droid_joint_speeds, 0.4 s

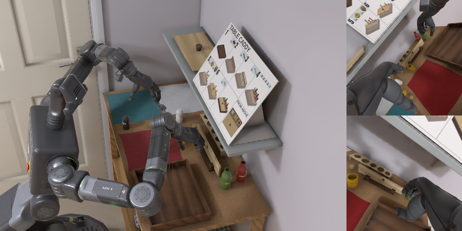R joints 111 40 -74 104 65 -87 66, 586 -132 179, 10 11 -99, 99 -4 9, 42, tips 15 19 124, 21 75 126, 4 76 125, -12 75 122, -28 78 109. L joints 128 47 -74 115 -88 89 -131, 459 135 243, 0 0 -100, -93 37 0, 96, tips 15 12 123, 21 -106 124, 4 -106 125, -13 -107 122, -28 -104 102. Torso joints 146. Base. Camera 123 -1398 1468, 23 73 -64, 96 -28 2

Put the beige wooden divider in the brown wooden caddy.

[0.19, -0.12, -0.19, -0.02, -0.10, 0.00, -0.03, 0.56, 0.000, 0.000, 0.000, 0.000, 0.000, 0.000, 0.000, 0.000, 0.000, 0.000, 0.000, 0.000, 0.000, 0.000, 0.000, 0.01, 0.00, 0.00, 0.00, 0.01, 0.01, 0.00, 0.00, 0.000, 0.000, 0.000, 0.000, 0.000, 0.000, 0.000, 0.000, 0.000, 0.000, 0.000, 0.000, 0.000, 0.000, 0.000, -0.003, 0.000, 0.000, 0.000]
